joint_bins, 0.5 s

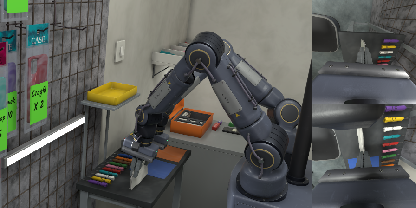R joints -22 61 20 85 -51 49 -25, 486 93 76, 16 7 -99, 98 7 16, 2. L joints 0 35 -1 109 -34 30 -60, 476 204 76, 16 -4 -99, 99 7 16, 2. Torso joints 507. Base. Camera -66 1416 713, 36 -89 -28, -91 -40 10

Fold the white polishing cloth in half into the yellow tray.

107 92 113 159 102 110 162 7 97 91 107 156 100 101 161 7 128 128 128 128
